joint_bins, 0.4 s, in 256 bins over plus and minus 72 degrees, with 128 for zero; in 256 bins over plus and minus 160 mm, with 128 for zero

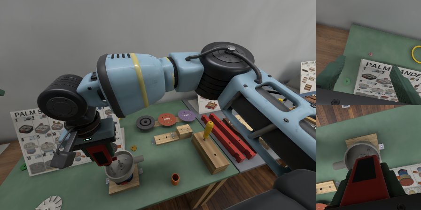R joints 130 -1 -97 91 109 -84 90, 391 86 243, 1 -1 -100, 0 100 -1, 42. L joints 136 55 -102 70 -88 71 15, 652 464 369, 56 0 -83, 0 -100 0, 78. Torso joints 456. Base. Head -16 36. Camera 167 -24 566, 77 -22 -59, -28 -96 0

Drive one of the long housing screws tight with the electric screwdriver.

128 128 128 128 128 128 128 64 128 128 128 128 128 128 128 180 128 128 128 128 128 128
